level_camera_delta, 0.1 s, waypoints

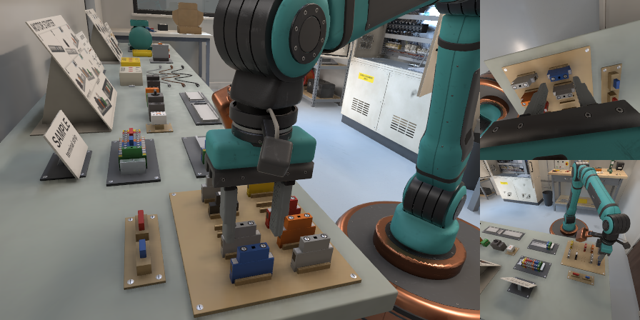R 29 240 328, 0 100 0, -96 0 -29, 50. Camera 312, 2 42 91, 100 -5 0

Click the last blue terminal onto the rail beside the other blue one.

R500502499500500500500
